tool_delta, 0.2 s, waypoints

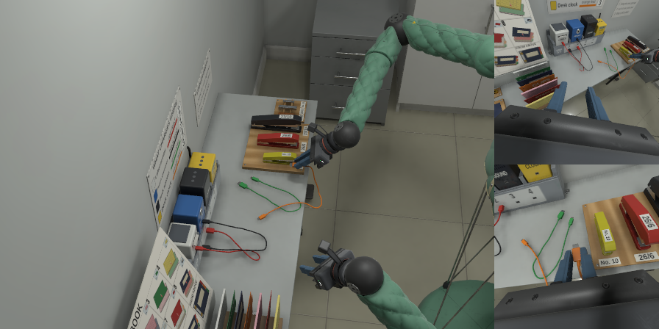R 126 1633 1562, -72 69 8, 11 -1 99, 16. L 122 1412 990, -51 62 59, 76 0 66, 36. Base. Camera 1724, -2 72 69, 100 3 0

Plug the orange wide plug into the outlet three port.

R529458534499500501484 L500500500500500500500 B500500500
